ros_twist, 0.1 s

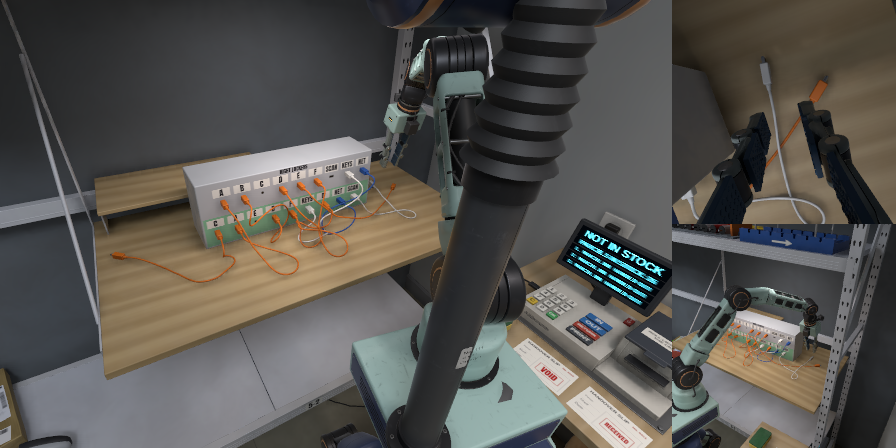R 658 -177 122, 28 3 -96, 11 -99 0, 30. Camera -280 349 583, 78 -29 -56, -33 -94 4

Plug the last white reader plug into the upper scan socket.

twist: {linear: {x: 0.107, y: 0.040, z: -0.088}, angular: {x: 0.09, y: -0.44, z: -0.37}}
gripper: {position: 0.030}
